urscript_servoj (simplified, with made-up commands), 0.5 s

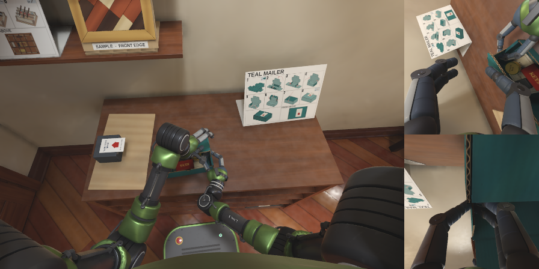R joints -46 -11 69 -96 -79 24, 475 -88 103, 98 15 -11, -16 98 -10, 0, tips 0 -6 144, 12 8 146, -12 6 145. L joints -31 -2 120 4 -108 -19, 455 -60 267, 48 -61 -63, -39 49 -78, 50, tips 0 34 146, 12 -33 147, -12 -33 147. Torso joints 707. Base. Camera 99 -8 956, 49 -6 -87, -11 -99 0
right: servoj([-0.8055, -0.1954, 1.2106, -1.6720, -1.3716, 0.4106])
right: rq_move(255)
right: set_thumb([0.000, -0.006, 0.144])
right: set_index([0.012, 0.008, 0.146])
right: set_middle([-0.012, 0.006, 0.145])
left: servoj([-0.5454, -0.0365, 2.1015, 0.0707, -1.8802, -0.3339])
left: rq_move(154)
left: set_thumb([0.000, 0.034, 0.146])
left: set_index([0.012, -0.033, 0.147])
left: set_middle([-0.012, -0.033, 0.147])
set_torso([0.707])
set_base([0.000, 0.000, 0.0000])

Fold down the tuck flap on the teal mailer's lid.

right: servoj([-0.8029, -0.1917, 1.2036, -1.6761, -1.3725, 0.4121])
right: set_thumb([0.000, 0.019, 0.128])
right: set_index([0.012, -0.020, 0.129])
right: set_middle([-0.012, -0.010, 0.137])
left: servoj([-0.5815, -0.1777, 2.0856, 0.0815, -1.6627, -0.3087])
left: set_thumb([0.000, 0.035, 0.146])
left: set_middle([-0.012, -0.032, 0.146])
